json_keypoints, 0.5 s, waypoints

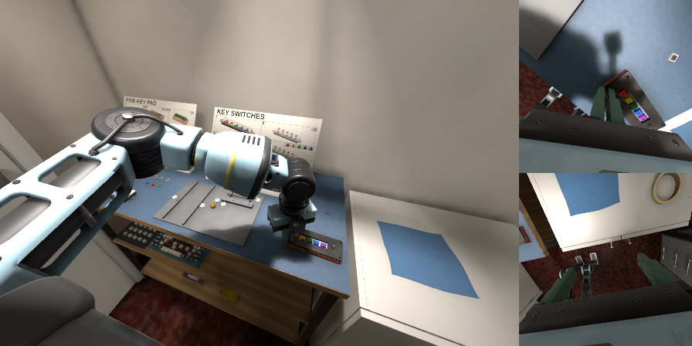R 415 -378 201, 0 0 -100, 0 -100 0, 110. L 489 42 34, 0 0 -100, 57 -82 0, 5. Base. Camera 195 27 470, 76 25 -60, 32 -95 0
{"right": {"points": [414.6, -377.6, 321.0, 414.8, -312.6, 201.0, 414.7, -442.6, 201.0]}, "left": {"points": [489.3, 42.3, 154.4, 496.7, 31.8, 34.5, 482.2, 52.7, 34.4]}, "base": [0.0, 0.0, 0.000]}

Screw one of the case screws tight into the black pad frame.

{"right": {"points": [414.6, -377.5, 320.4, 414.6, -312.5, 200.4, 414.5, -442.5, 200.4]}, "left": {"points": [488.6, 42.3, 154.6, 484.1, 33.2, 34.6, 493.5, 50.9, 34.6]}, "base": [-0.2, 0.1, 0.000]}
